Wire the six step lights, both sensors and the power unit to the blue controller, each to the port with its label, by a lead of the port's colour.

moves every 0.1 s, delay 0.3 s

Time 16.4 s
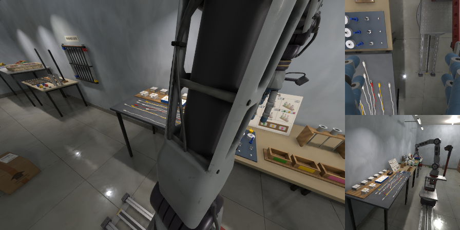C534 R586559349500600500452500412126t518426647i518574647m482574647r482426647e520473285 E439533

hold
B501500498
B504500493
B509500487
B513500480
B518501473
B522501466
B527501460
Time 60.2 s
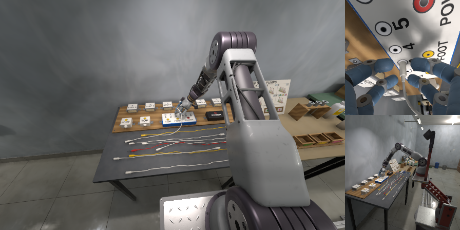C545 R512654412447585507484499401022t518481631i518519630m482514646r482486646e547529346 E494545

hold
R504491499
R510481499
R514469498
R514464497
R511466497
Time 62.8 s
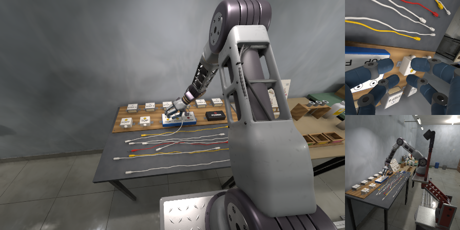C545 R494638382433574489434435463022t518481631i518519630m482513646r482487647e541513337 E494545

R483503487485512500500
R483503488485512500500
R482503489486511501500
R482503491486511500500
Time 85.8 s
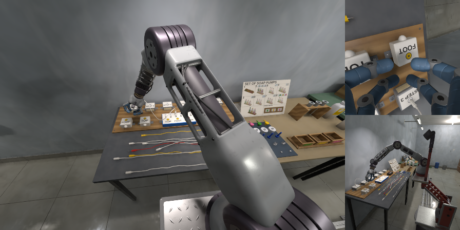C545 R431637389450586493414451513022t518481631i518519630m482513646r482487646e501524331 E494545

R502505479485511505500
R502505479486511505500
R503505479486511505500
R503506480486511504500
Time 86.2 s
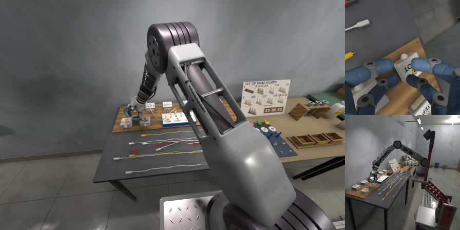C545 R432639379442580484422450538022t518481631i518519630m482513646r482487646e503523331 E494545

R503506481486511504500
R503506481486512504500
R504507482486512504500
R504507483486512504500
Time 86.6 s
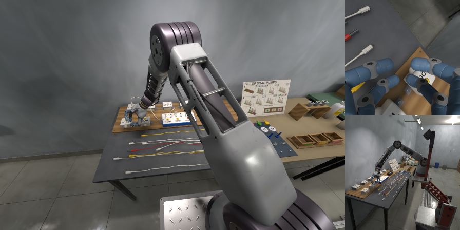C545 R433641370434572479433456560022t518481631i518519630m482513646r482487646e504523332 E494545

R505507484487512503500
R505506485487512503500
R506506486487513503500
R506506487487513503500
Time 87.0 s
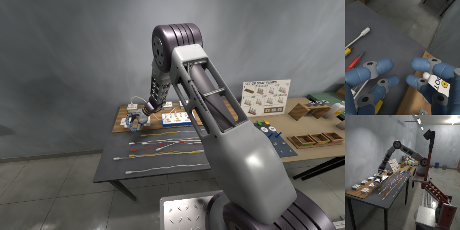C545 R435644362426563478449467579022t518481631i518519630m482513646r482487646e505524333 E494545

R506506488487513503500
R507508490488513503500
R509511491488514502500
R509515492489513502500
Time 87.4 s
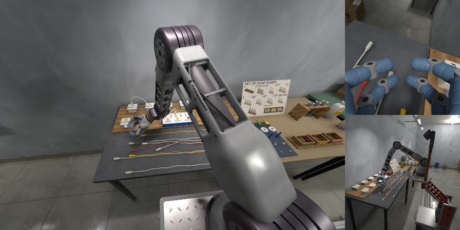C545 R437646357419556481466482593022t518481631i518519630m482513646r482487646e506525335 E494545

R506520494493509501500
R503522497496505500500
R501513499
R500504500
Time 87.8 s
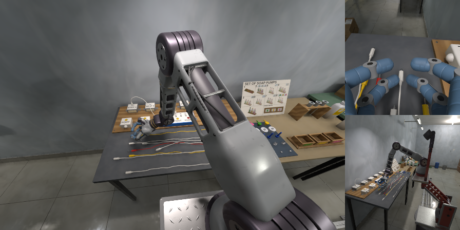C545 R441652353414550489486498599022t518481631i518519630m482513646r482487646e506530337 E494545

hold
hold
R495507500
R491514500
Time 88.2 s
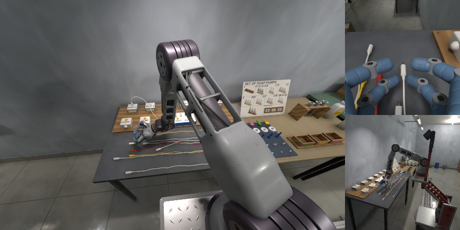C545 R441656353414550490488500599022t518481631i518519630m482513646r482487646e506533338 E494545

R490518500500500501500
R492517500
R494516500
R496512499
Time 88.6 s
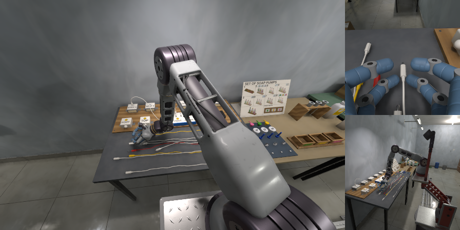C545 R438661353414550490488500599022t518481631i518519630m482513646r482487646e503538339 E494545

R497507500
R497502500
R498500500
hold
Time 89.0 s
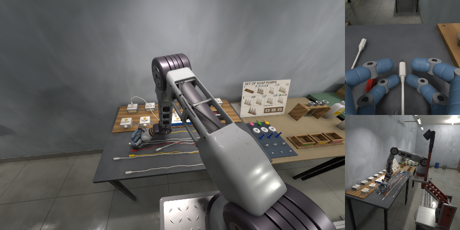C545 R436667353414550490488500599022t518481631i518519630m482513646r482487646e501544340 E494545

hold
Rm500495500r500505500
hold
hold
Rm500496500r500504500
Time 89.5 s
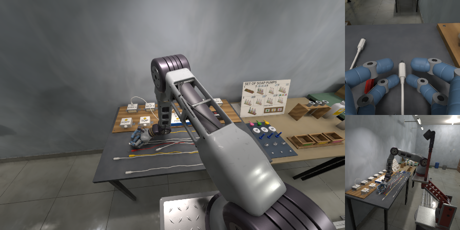C545 R435667353414550490488500599022t518481631i518519630m482513646r482487646e501544340 E494545

R500500500500499500500m500494500r500506499
Rm500493500r500508499
Rm500491498r500509497
Rm500490496r500510496
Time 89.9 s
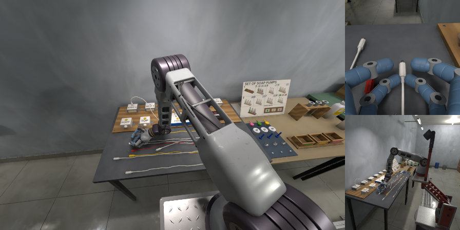C545 R435667352414550490488500599022t518481631i518519630m482510647r482490647e501544340 E494545

Rm500490494r500511494
hold
hold
hold
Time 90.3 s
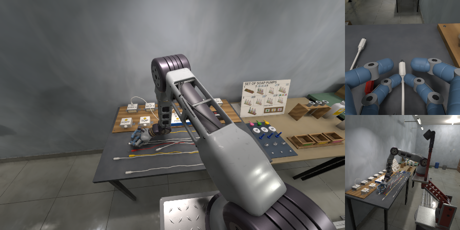C545 R435666353414550489487500599022t518481631i518519630m482509648r482491648e501544340 E494545

Rm500490494r500509494
Rm500486492r500513492
Rr500513493
Rm500487494
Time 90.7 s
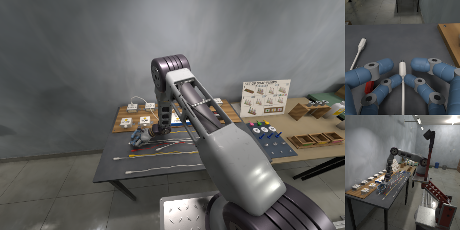C545 R435667352414550489487500599022t518481631i518519630m482509647r482492647e501544340 E494545

Rm500488494
hold
hold
hold
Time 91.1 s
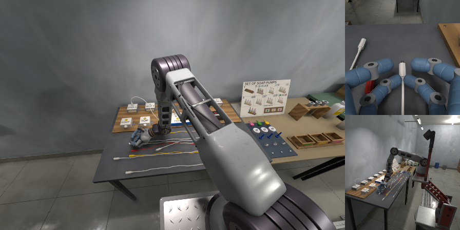C545 R435667352414550489487500599022t518481631i518519630m482509646r482491646e501544340 E494545

hold
R500494500
R500487500
R500480500
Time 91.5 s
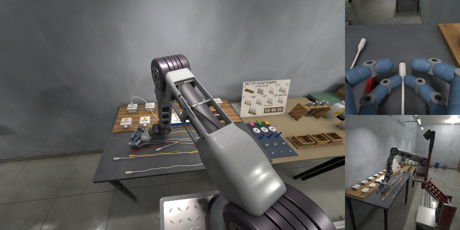C545 R435667352414550489487500599022t518481631i518519630m482509646r482491645e501544340 E494545

R500475500
R500477499
R500484500
R500492500
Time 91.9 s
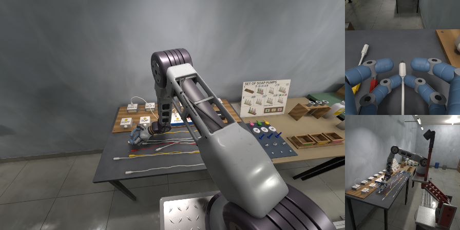C545 R435659352414550489488500599022t518481631i518519630m482509646r482491645e502536338 E494545

hold
hold
R503496498502496498500
R506491496504492495500
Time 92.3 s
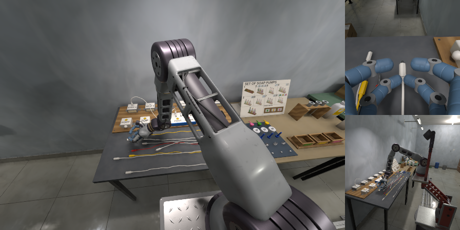C545 R436654352414550489488500599022t518481631i518519630m482509646r482491645e503532336 E494545

R511487496505489493500
R515487496506486491500
R518487498507486490500
R520488501508487489500
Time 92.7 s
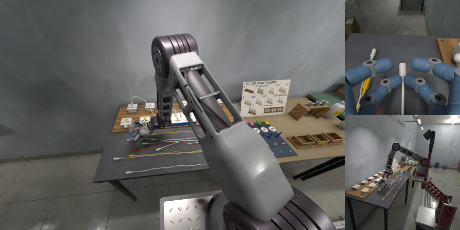C545 R438651351419556483477496597022t518481631i518519630m482509646r482491645e505527335 E494545

R523489504509487489500
R524490507510487489500
R526492510510488488500
R527492512511490488500
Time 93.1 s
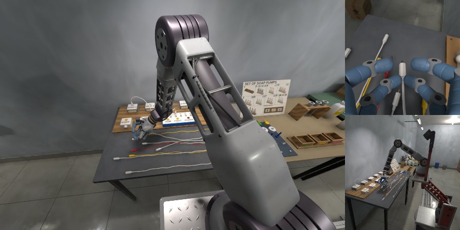C545 R448646351433570476457490590022t518481631i518519630m482509646r482491645e509517330 E494545

R528492515511490489500
R529493517511490489500
R530494519512491488500
R530492521513491488500
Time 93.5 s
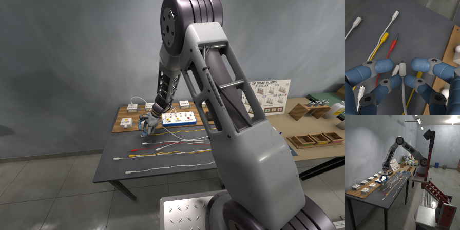C545 R460643356449583479441484579022t518481631i518519630m482509646r482491645e513509327 E494545

R530492523513491489500
R529492525513492489500
R529491526514492490500
R528490528514492490500
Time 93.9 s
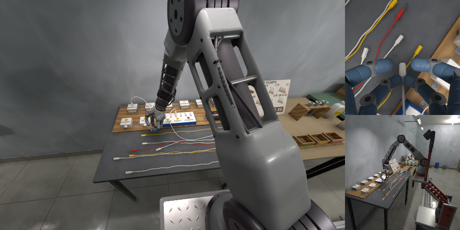C545 R473640366466593490428481567022t518481631i518519630m482509646r482491645e517504323 E494545

R528489529514492490500
R527488530514491491500
R526488530514491491500
R525488531514492491500
